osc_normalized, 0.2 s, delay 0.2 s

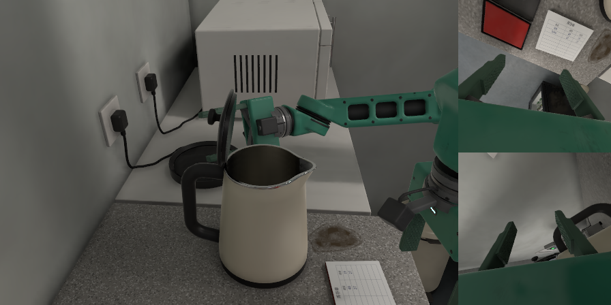R 594 -209 172, 92 38 7, -11 42 -90, 72. L 315 98 123, 0 0 -100, 0 -100 0, 104. Base. Camera 563 407 521, -1 -85 -53, -100 4 -5

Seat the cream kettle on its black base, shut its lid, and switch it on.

[0.019, 0.037, -0.037, -0.306, -0.134, 0.180, -0.38, 0.000, 0.000, 0.000, 0.000, 0.000, 0.000, -1.00, 0.000, 0.000, 0.000]
